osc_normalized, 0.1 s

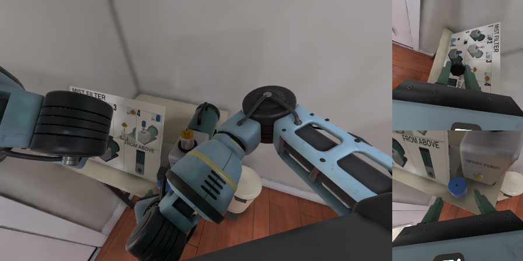R 381 42 865, 67 3 -75, 4 -100 0, 72. L 472 197 1039, 58 46 -67, 80 -46 38, 30. Base. Head -12 46. Camera 195 -16 1305, 68 -14 -72, -21 -98 0

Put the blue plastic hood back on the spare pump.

[0.015, -0.002, -0.027, 0.003, 0.007, -0.027, -0.32, 0.000, 0.000, 0.000, 0.000, 0.000, 0.000, 0.63, 0.000, 0.000, 0.000, 0.000, 0.000]
